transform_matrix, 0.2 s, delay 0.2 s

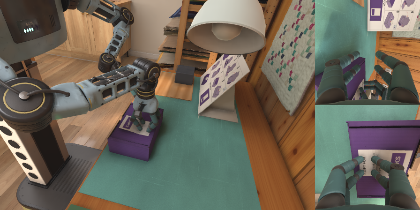R 480 -22 793, 3 0 -100, -100 2 -3, 15, tips 19 -16 131, 19 16 131, -19 16 131, -19 -16 131. L 442 159 827, 89 -2 -45, 45 -1 89, 34, tips 19 25 131, 19 -25 131, -19 -25 131, -19 25 131. Base. Camera 601 -494 1246, -14 79 -59, 97 22 7
right matrix: -0.017 -0.999 0.032 0.480 -1.000 0.017 -0.002 -0.022 0.001 -0.032 -0.999 0.793; gripper: 0.015; thumb: 0.019 -0.016 0.131; index: 0.019 0.016 0.131; middle: -0.019 0.016 0.131; ring: -0.019 -0.016 0.131
left matrix: 0.024 0.448 0.894 0.442 1.000 -0.009 -0.022 0.159 -0.002 0.894 -0.448 0.827; gripper: 0.034; thumb: 0.019 0.025 0.131; index: 0.019 -0.025 0.131; middle: -0.019 -0.025 0.131; ring: -0.019 0.025 0.131
base: 0.000 0.000 0.000

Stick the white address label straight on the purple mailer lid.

right matrix: -0.019 -0.999 0.028 0.479 -1.000 0.018 -0.001 -0.022 0.001 -0.028 -1.000 0.785; gripper: 0.018; thumb: 0.019 -0.016 0.132; index: 0.019 0.017 0.132; middle: -0.019 0.019 0.132; ring: -0.019 -0.019 0.133
left matrix: 0.024 0.341 0.940 0.484 1.000 -0.009 -0.022 0.211 0.001 0.940 -0.341 0.815; gripper: 0.037; thumb: 0.019 0.026 0.131; index: 0.019 -0.026 0.130; middle: -0.019 -0.027 0.131; ring: -0.019 0.026 0.131
